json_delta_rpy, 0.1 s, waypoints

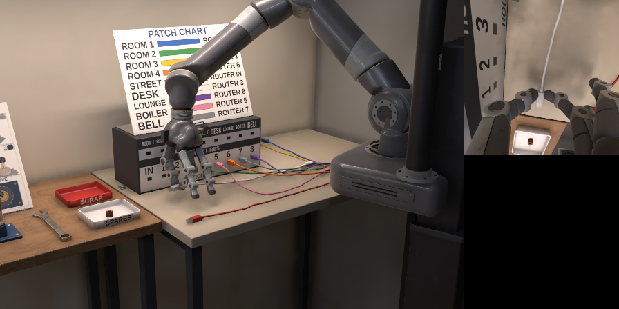R 569 257 51, 1 8 -100, -100 10 0, 9, tips 0 -19 175, 30 98 175, 0 14 177, -30 98 175. Base. Camera -509 1372 604, 60 -75 -29, -78 -62 0

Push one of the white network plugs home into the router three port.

{"arm": {"position": {"x": -3.5, "y": -0.8, "z": 9.4}, "rotation": {"roll": 0.1, "pitch": 0.1, "yaw": 0.3}, "grip": 0.00, "thumb": {"thumb_x": 0.0, "thumb_y": 22.8, "thumb_z": -10.5}, "index": {"index_x": 0.0, "index_y": 0.9, "index_z": -1.1}, "middle": {"middle_x": 0.0, "middle_y": -32.5, "middle_z": -17.5}, "ring": {"ring_x": 0.0, "ring_y": -0.4, "ring_z": 0.2}}, "base": {"forward": -0.1, "left": 0.0, "turn_left": 0.0}}
